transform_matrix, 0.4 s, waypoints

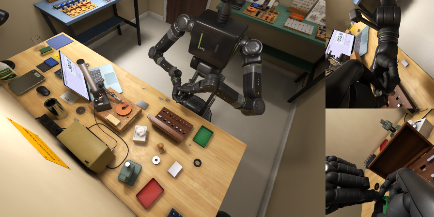R 393 60 943, 16 99 -2, 94 -16 -31, 1, tips 18 34 106, 19 56 109, 7 45 63, -10 42 56, -22 42 51. L 394 51 965, 19 -2 -98, 9 100 0, 0, tips 15 -36 124, 16 -55 126, 7 -44 66, -10 -41 60, -21 -40 54. Base. Camera 943 254 1712, -45 -30 -84, -60 80 4
right matrix: 0.308 0.938 0.157 0.393 -0.030 -0.156 0.987 0.060 0.951 -0.309 -0.020 0.943; gripper: 0.001; thumb: 0.018 0.034 0.106; index: 0.019 0.056 0.109; middle: 0.007 0.045 0.063; ring: -0.010 0.042 0.056; little: -0.022 0.042 0.051
left matrix: -0.976 0.093 0.195 0.394 0.092 0.996 -0.015 0.051 -0.195 0.003 -0.981 0.965; gripper: 0.000; thumb: 0.015 -0.036 0.124; index: 0.016 -0.055 0.126; middle: 0.007 -0.044 0.066; ring: -0.010 -0.041 0.060; little: -0.021 -0.040 0.054
base: 0.000 0.000 0.000

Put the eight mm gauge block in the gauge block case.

right matrix: 0.315 0.938 0.146 0.392 0.001 -0.154 0.988 0.060 0.949 -0.311 -0.050 0.942; gripper: 0.012; thumb: 0.018 0.028 0.106; index: 0.018 0.065 0.108; middle: 0.007 0.043 0.068; ring: -0.010 0.041 0.060; little: -0.021 0.040 0.053
left matrix: -0.976 0.094 0.194 0.394 0.092 0.996 -0.015 0.051 -0.195 0.003 -0.981 0.965; thumb: 0.015 -0.042 0.123; index: 0.017 -0.048 0.124; ring: -0.010 -0.041 0.059
